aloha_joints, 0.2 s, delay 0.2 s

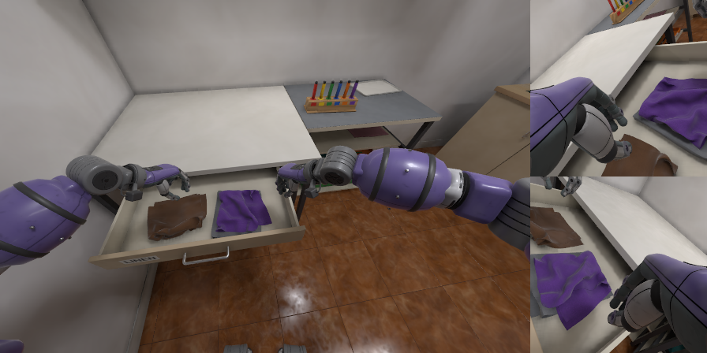R joints 88 46 -87 105 56 -41 26, 500 -63 860, -2 10 -99, 74 68 6, 4, tips 15 37 125, 21 57 125, 4 57 125, -12 57 121. L joints 40 60 -25 108 63 -53 3, 490 270 874, 2 -9 -100, -90 42 -6, 22, tips 15 -28 124, 24 -65 126, 6 -66 125, -10 -40 66. Torso joints 447. Base. Head 0 49. Camera 158 0 1329, 66 0 -75, 0 -100 0
[0.698, 1.047, -0.428, 1.878, 1.106, -0.918, 0.049, 0.23, 0.015, -0.028, 0.124, 0.024, -0.065, 0.126, 0.006, -0.066, 0.125, -0.010, -0.040, 0.066, 1.534, 0.798, -1.512, 1.829, 0.984, -0.709, 0.449, 0.04, 0.015, 0.037, 0.125, 0.021, 0.057, 0.125, 0.004, 0.057, 0.125, -0.012, 0.057, 0.121, 0.447, 0.000, 0.000, 0.000, 0.002, 0.850]

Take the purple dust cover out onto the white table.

[0.729, 0.959, -0.465, 1.890, 0.934, -0.961, 0.185, 0.31, 0.015, -0.024, 0.124, 0.024, -0.069, 0.126, 0.007, -0.069, 0.125, -0.010, -0.040, 0.065, 1.543, 0.807, -1.524, 1.820, 1.000, -0.694, 0.437, 0.27, 0.015, 0.025, 0.125, 0.021, 0.069, 0.125, 0.004, 0.069, 0.125, -0.012, 0.069, 0.121, 0.448, 0.000, 0.000, 0.000, 0.002, 0.850]
